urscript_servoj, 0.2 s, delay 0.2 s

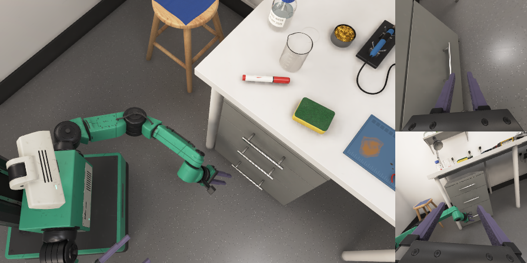R joints 7 53 57 130 -70 76 20, 337 -212 593, 77 64 -7, 55 -71 -43, 80. L joints 70 23 -68 70 -143 64 -5, 652 58 207, 68 -1 -73, -59 -60 -55, 29. Torso joints 40. Camera 500 -240 1586, 3 35 -93, 100 -7 1
servoj([0.1290, 0.9325, 0.9936, 2.2676, -1.2240, 1.3192, 0.3507]) # right
rq_move(0) # right
servoj([1.2141, 0.3970, -1.1943, 1.2158, -2.4928, 1.1141, -0.0940]) # left
rq_move(163) # left
set_torso([0.040])

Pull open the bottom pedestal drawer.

servoj([0.1396, 0.9564, 0.9896, 2.2548, -1.2174, 1.3146, 0.3601]) # right
servoj([1.2212, 0.3975, -1.1877, 1.2196, -2.4879, 1.1247, -0.0995]) # left
set_torso([0.026])
